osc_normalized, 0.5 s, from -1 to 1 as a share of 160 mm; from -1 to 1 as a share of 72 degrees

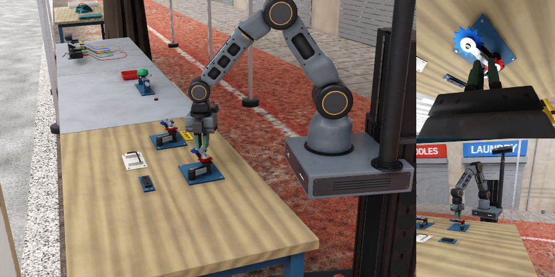R 468 -62 95, 0 0 -100, -94 35 0, 13. Base. Camera 547 1387 698, -6 -93 -37, -100 8 -4

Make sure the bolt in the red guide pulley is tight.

[-0.031, 0.155, -0.028, -0.003, -0.001, 0.432, 0.73, 0.000, 0.000, 0.000]
